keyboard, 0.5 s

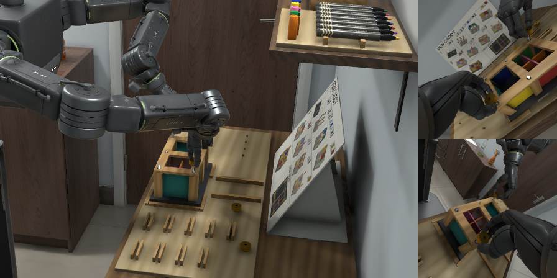R -4 731 1367, 0 100 -1, -19 1 98, 17, tips 13 24 104, 20 55 105, 5 52 105, -9 35 47, -18 35 43. L -70 731 1558, 1 100 0, -99 1 15, 18, tips 13 -24 104, 20 -55 105, 5 -54 105, -8 -35 47, -18 -35 43. Base. Camera 868, 2 44 90, 100 -4 0

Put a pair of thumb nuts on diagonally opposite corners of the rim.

R> d2 f3 i1 x15 L> f3 k1 j1 x15
